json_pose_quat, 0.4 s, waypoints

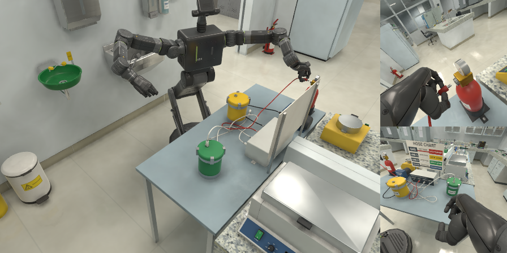R 399 -472 310, -18 49 -85, 94 34 0, 15, tips 18 26 107, 17 68 108, 6 44 75, -10 40 66, -21 39 59. L 517 504 214, 20 19 -96, 25 -96 -14, 3, tips 19 -34 106, 19 -59 107, 6 -46 63, -10 -44 56, -22 -42 51. Base. Camera 1627 -799 1126, -70 31 -64, 40 91 0
{"right": {"position": [0.399, -0.472, 0.310], "rotation": [0.225, -0.552, -0.787, -0.156], "gripper": 0.015, "thumb": [0.018, 0.026, 0.107], "index": [0.017, 0.068, 0.108], "middle": [0.006, 0.044, 0.075], "ring": [-0.010, 0.040, 0.066], "little": [-0.021, 0.039, 0.059]}, "left": {"position": [0.517, 0.504, 0.214], "rotation": [0.083, -0.983, -0.116, -0.114], "gripper": 0.003, "thumb": [0.019, -0.034, 0.106], "index": [0.019, -0.059, 0.107], "middle": [0.006, -0.046, 0.063], "ring": [-0.010, -0.044, 0.056], "little": [-0.022, -0.042, 0.051]}, "base": [0.000, 0.000, 0.000]}

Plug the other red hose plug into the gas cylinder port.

{"right": {"position": [0.399, -0.471, 0.310], "rotation": [0.221, -0.550, -0.790, -0.155], "thumb": [0.017, 0.026, 0.107]}, "left": {"position": [0.527, 0.509, 0.214], "rotation": [0.084, -0.984, -0.103, -0.118], "gripper": 0.000, "thumb": [0.020, -0.050, 0.097], "index": [0.021, -0.044, 0.098], "middle": [0.006, -0.045, 0.062], "ring": [-0.010, -0.044, 0.055]}}
